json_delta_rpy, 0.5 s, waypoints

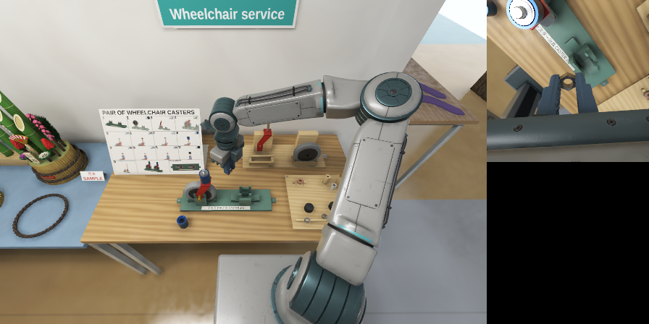R 432 197 233, 0 0 -100, 82 -57 0, 18. Base. Head 0 51. Camera 0 150 799, 63 0 -78, 0 -100 0

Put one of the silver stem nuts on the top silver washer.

{"arm": {"position": {"x": 8.1, "y": 92.5, "z": 29.1}, "rotation": {"roll": 0.1, "pitch": -0.1, "yaw": 14.8}, "grip": 0.00}, "base": {"forward": -0.1, "left": 0.0, "turn_left": 0.0}}
